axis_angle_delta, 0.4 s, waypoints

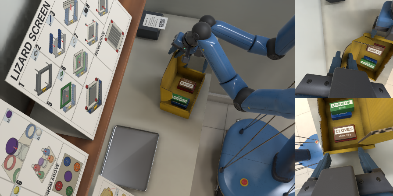R 486 -124 952, 7 50 -86, 99 -11 1, 76. L 579 -72 1114, 47 -6 -88, -88 11 -47, 20. Base. Camera 395 861 2506, 15 -44 -89, -96 -27 -3

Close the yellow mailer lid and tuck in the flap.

right position: 0.0 0.1 -1.4; rotation: -0.84 0.51 0.16 1.5; gripper: 7.6
left position: 0.3 0.0 -0.2; rotation: 0.58 -0.68 -0.45 0.1; gripper: 0.0
base: 0.0 0.0 0.0
